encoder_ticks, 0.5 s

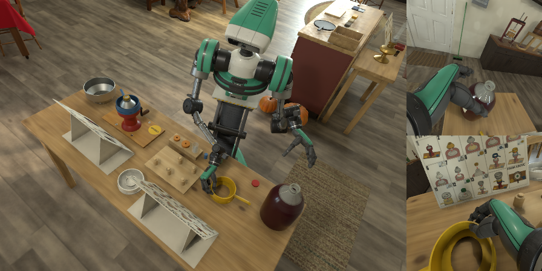R joints 32 5 -50 74 -25 -55 126, 606 29 41, 54 51 -67, 68 -73 0, 0, tips 15 40 123, 24 52 124, 4 53 125, -10 40 63, -21 39 57. L joints 18 13 8 135 -14 -94 85, 498 353 340, 79 -14 -59, -17 -99 0, 96, tips 15 12 123, 21 -106 124, 4 -106 125, -13 -107 122, -28 -104 102. Torso joints 301. Base. Camera 1258 70 1182, -66 -13 -74, -29 95 9
2410,2109,1474,2893,1759,1423,3486,0,15,40,123,24,52,124,4,53,125,-10,40,63,-21,39,57,2257,2198,2141,3586,1892,975,3020,96,15,12,123,21,-106,124,4,-106,125,-13,-107,122,-28,-104,102,301,0,0,2048

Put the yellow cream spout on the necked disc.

2411,2112,1479,2915,1771,1406,3469,0,19,69,109,20,40,119,5,38,116,-10,41,57,-21,41,52,2257,2198,2141,3586,1892,975,3020,96,15,12,123,21,-106,124,4,-106,125,-13,-107,122,-28,-104,102,301,0,0,2048
